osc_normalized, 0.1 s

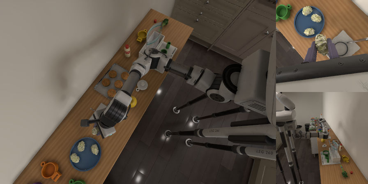R 690 400 1075, 34 43 -84, 79 -62 0, 28. Base. Camera 527 347 1700, 10 -30 -95, -91 -41 3

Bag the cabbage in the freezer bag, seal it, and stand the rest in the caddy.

[-0.007, -0.143, 0.051, -0.020, 0.024, -0.054, 0.53, 0.000, 0.000, 0.000]
